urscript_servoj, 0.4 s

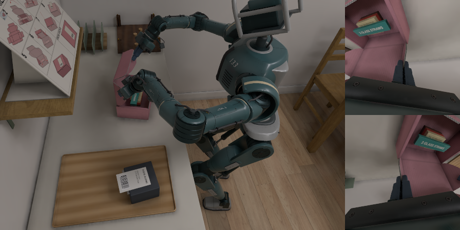R joints 71 47 -62 104 67 -66 21, 573 -147 177, 56 38 -74, -55 84 1, 3. L joints 109 43 -110 106 74 -46 44, 567 117 177, 58 -32 -75, 48 88 0, 2. Torso joints 336. Base. Camera 309 908 953, 3 -67 -74, -99 -11 6
servoj([1.2409, 0.8160, -1.0750, 1.8172, 1.1642, -1.1598, 0.3595]) # right
rq_move(249) # right
servoj([1.9039, 0.7532, -1.9262, 1.8476, 1.2853, -0.7998, 0.7705]) # left
rq_move(249) # left
set_torso([0.336])
set_base([0.000, 0.000, 0.0000])

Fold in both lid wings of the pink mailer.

servoj([1.2810, 0.6410, -1.1595, 1.9166, 0.7660, -1.4929, 1.0408]) # right
rq_move(247) # right
servoj([1.9343, 0.5267, -1.9472, 1.8891, 1.0260, -1.1558, 1.5193]) # left
rq_move(247) # left
set_base([0.000, 0.000, -0.0004])
